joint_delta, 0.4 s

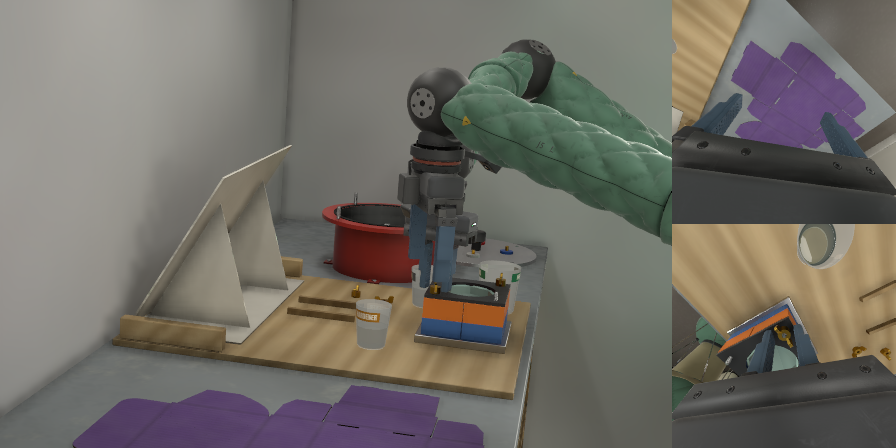R joints 131 37 -124 111 -62 74 9, 706 -144 113, 0 0 -100, 77 -63 0, 28. L joints 112 39 -91 89 106 -103 51, 824 198 234, 0 0 -100, 0 100 0, 110. Torso joints 457. Base. Camera 1236 1571 576, -20 -96 -21, -98 19 7

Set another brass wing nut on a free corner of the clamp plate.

R515534505477507542418503 L501499500499501499500500 T498
